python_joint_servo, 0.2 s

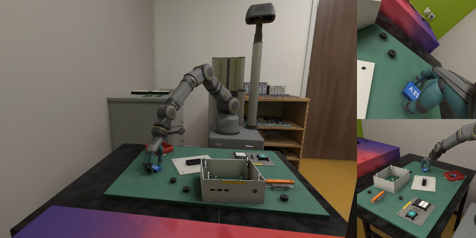R joints 46 42 16 86 2 18 -19, 549 -283 686, 0 0 -100, 94 -33 0, 42, tips 13 12 104, 20 66 105, 6 67 105. Torso joints 337. Base. Camera 1182 -65 1010, -96 -19 -21, -20 98 0
arm.servo_j([0.796, 0.735, 0.273, 1.500, 0.026, 0.307, -0.336])
arm.gripper.move(0.042)
arm.move_thumb(0.013, 0.012, 0.104)
arm.move_index(0.020, 0.066, 0.105)
arm.move_middle(0.006, 0.067, 0.105)
torso.move(0.337)
base.move(0.000, 0.000, 0.000)

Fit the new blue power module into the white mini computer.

arm.servo_j([0.796, 0.738, 0.274, 1.501, 0.026, 0.304, -0.337])
arm.gripper.move(0.035)
arm.move_thumb(0.013, 0.017, 0.104)
arm.move_index(0.020, 0.061, 0.105)
arm.move_middle(0.006, 0.062, 0.105)
